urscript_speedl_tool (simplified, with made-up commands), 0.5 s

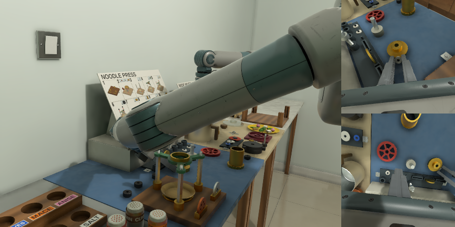R 143 287 1173, 0 100 0, -49 0 -87, 0. L 27 430 990, 65 64 41, 53 0 -85, 20. Base. Camera 449, 1 22 98, 100 -5 0

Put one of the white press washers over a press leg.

right: speedl(in_tool([0.000, 0.000, 0.000, 0.00, 0.00, 0.00]), a=5)
right: rq_move(255)
left: speedl(in_tool([0.001, 0.001, -0.029, 0.00, -0.02, 0.00]), a=5)
left: rq_move(255)
set_base([0.000, 0.000, 0.000])
